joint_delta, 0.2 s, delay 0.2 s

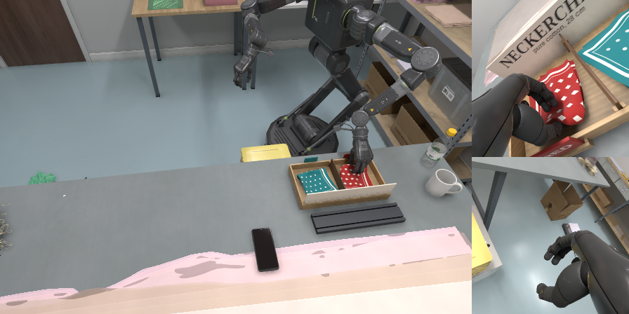R joints 70 18 -83 96 38 -73 62, 497 35 134, 0 0 -100, 95 33 0, 40, tips 15 20 124, 24 74 125, 6 74 125, -10 40 66, -21 39 60. L joints 81 100 -124 103 27 -54 118, 235 653 32, 1 5 -100, -25 -97 -6, 23, tips 15 -28 124, 24 -66 125, 6 -66 125, -10 -41 65, -21 -39 59. Torso joints 309. Base. Camera 1027 1198 1081, -25 -59 -77, -92 38 1

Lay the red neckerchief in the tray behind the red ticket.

R500501500501500500500501t500500500i500500500r500500500l501500500 L505537546531527473441499t500500500i500500500m500500500r500500501l500500500 B500500500
